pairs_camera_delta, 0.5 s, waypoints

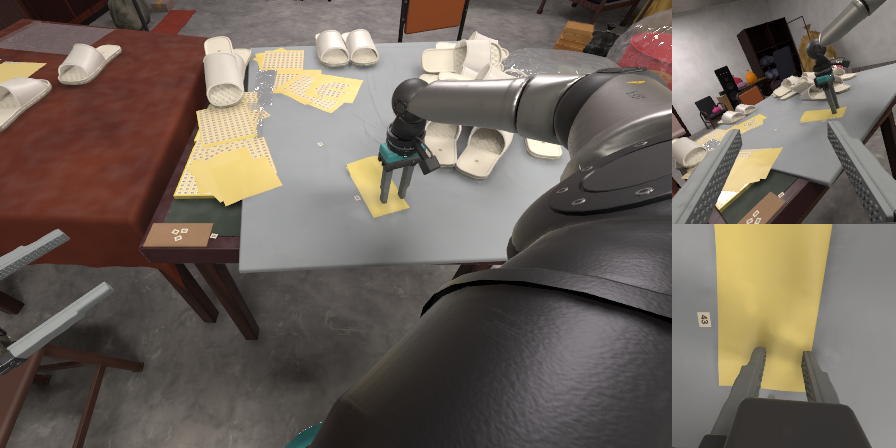R 127 -65 707, 0 62 79, 94 -26 21, 33. L -307 50 374, 66 -60 46, 72 67 -16, 80. Camera 530, 0 -62 -79

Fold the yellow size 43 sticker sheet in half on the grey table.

R: position x=+4 y=+1 z=+4 rotation rx=+0.0 ry=-0.2 rz=-0.5 grip=-5 | L: position x=+0 y=+0 z=+0 rotation rx=-0.4 ry=-0.1 rz=-0.1
